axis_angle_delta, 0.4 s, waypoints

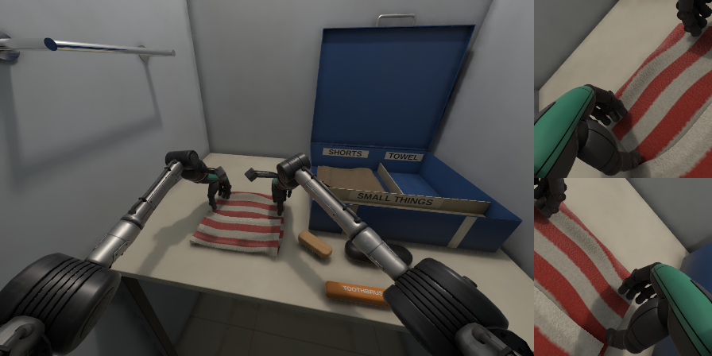R 737 -37 35, 0 1 -100, 100 10 1, 52, tips 15 13 124, 21 81 126, 4 80 125, -13 81 121, -28 82 109. L 766 160 33, -1 -1 -100, -92 40 0, 52, tips 15 -13 124, 21 -80 125, 4 -80 125, -12 -81 121, -27 -82 109. Base. Head 0 15. Camera 213 0 444, 86 0 -50, 0 -100 0

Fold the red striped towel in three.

right position: 0.6 -0.2 2.4; rotation: -0.47 -0.72 -0.52 0.1; gripper: 5.2; thumb: 0.0 0.0 0.0; index: 0.0 0.0 0.0; middle: 0.0 0.0 0.0; ring: 0.0 0.0 0.0; little: 0.0 0.0 0.0
left position: 0.7 -0.1 2.4; rotation: 0.26 -0.96 0.14 0.1; thumb: 0.0 0.0 0.0; index: 0.0 0.0 0.0; middle: -0.1 0.1 0.1; ring: 0.0 0.0 0.0; little: 0.0 0.0 0.0
base: 0.0 0.0 0.0
